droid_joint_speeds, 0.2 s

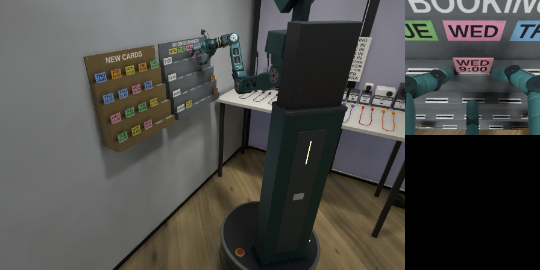R joints -11 62 92 67 -90 110, 637 282 1100, 57 59 -57, 42 -81 -41, 57, tips 0 -38 152, 33 19 152, -30 17 152. Torso joints 480. Base. Camera -864 528 1367, 87 -16 -46, -19 -98 -1

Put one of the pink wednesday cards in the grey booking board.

[-0.04, -0.12, 0.46, -0.03, -0.12, 0.32, 0.55, 0.000, -0.016, 0.000, 0.012, 0.009, 0.000, -0.024, 0.016, 0.000, 0.000, 0.000, 0.000, 0.00]
